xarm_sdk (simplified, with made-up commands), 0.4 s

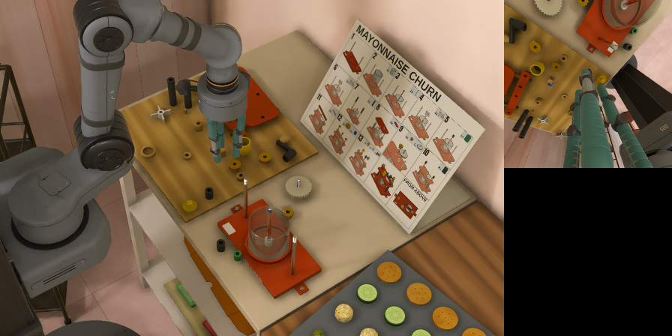R 453 -29 993, 0 -1 -100, -20 -98 1, 34. Base. Camera -110 -977 2265, 35 53 -77, 83 -55 0
arm.set_servo_cartesian([452.9, -28.9, 992.7, 179.4, 0.1, -11.8])
arm.set_gripper_position(228)
base.move(0.0, 0.0, 0.0)

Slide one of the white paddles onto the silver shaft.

arm.set_servo_cartesian([451.4, 64.8, 959.6, 180.0, -0.2, 1.3])
